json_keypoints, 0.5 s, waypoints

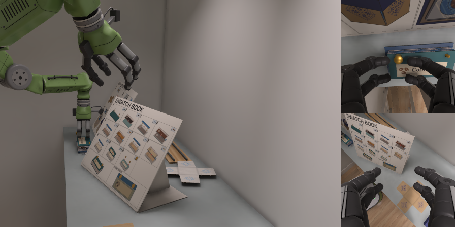R 553 -199 400, 33 52 -79, 84 -54 0, 63, tips 18 -40 147, 18 40 147, -18 40 147, -18 -40 147. L 364 478 36, 0 0 -100, 13 -99 0, 27, tips 18 22 130, 18 -22 131, -18 -21 131, -18 21 130. Base. Camera 604 -985 496, 10 97 -22, 99 -9 6
{"right": {"points": [513.7, -261.3, 495.0, 517.8, -177.0, 400.0, 588.0, -221.8, 399.8], "thumb": [18.4, -39.7, 146.5], "index": [18.4, 39.6, 146.8], "middle": [-18.4, 39.7, 146.6], "ring": [-18.4, -39.9, 146.7]}, "left": {"points": [363.4, 477.4, 155.8, 366.9, 454.3, 35.8, 360.7, 501.2, 35.9], "thumb": [18.4, 21.7, 130.2], "index": [18.4, -21.6, 130.5], "middle": [-18.4, -21.3, 130.7], "ring": [-18.4, 20.9, 130.1]}, "base": [0.0, 0.0, 0.000]}

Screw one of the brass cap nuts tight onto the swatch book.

{"right": {"points": [513.5, -261.1, 495.3, 517.2, -176.5, 400.4, 588.1, -221.8, 400.1], "thumb": [18.4, -39.9, 146.5], "index": [18.4, 40.4, 146.7], "middle": [-18.4, 39.3, 146.2], "ring": [-18.4, -39.3, 146.9]}, "left": {"points": [375.1, 464.2, 151.8, 396.3, 454.9, 31.7, 352.9, 474.3, 32.0], "thumb": [18.4, 22.2, 129.7], "index": [18.4, -21.8, 130.7], "middle": [-18.4, -21.5, 130.8], "ring": [-18.4, 21.0, 130.1]}, "base": [-0.4, 0.1, 0.000]}
